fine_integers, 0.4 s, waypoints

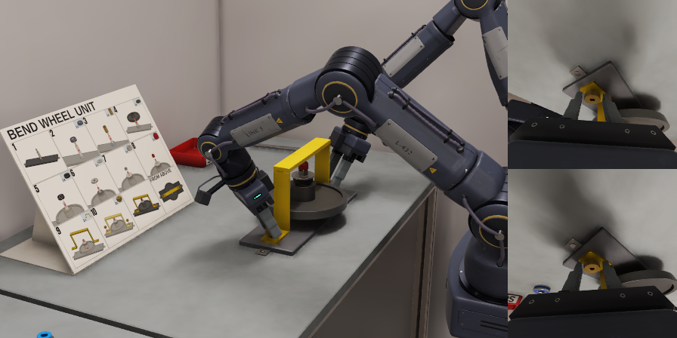R 514 -150 899, 31 35 -88, -74 67 0, 38. L 519 158 900, -31 -35 -88, 74 -67 0, 38. Base. Camera -115 1463 1527, 43 -84 -33, -89 -46 -1
51437,-15037,89933,-10870,24536,2733,3799,51900,15809,89991,26218,11639,-6496,3793,0,0,0

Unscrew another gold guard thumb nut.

51386,-14868,89989,-3365,26376,784,1999,51959,15647,89999,29626,3872,-7391,1993,12,3,-6
